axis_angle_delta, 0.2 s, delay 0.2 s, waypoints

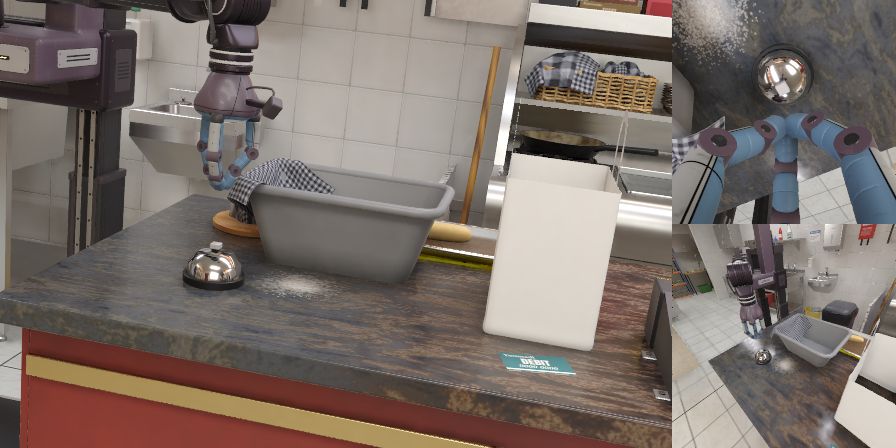R 466 689 1072, 0 -1 -100, 50 -87 0, 0, tips 0 -6 147, 8 4 147, -5 5 147. Camera 1630 1087 1335, -95 -19 -25, -22 97 11

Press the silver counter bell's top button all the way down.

position: 0.0 0.0 0.7; rotation: 0.57 0.23 0.79 0.6; thumb: 0.0 0.2 -0.2; index: -0.3 -0.2 -0.2; middle: 0.3 -0.3 -0.2
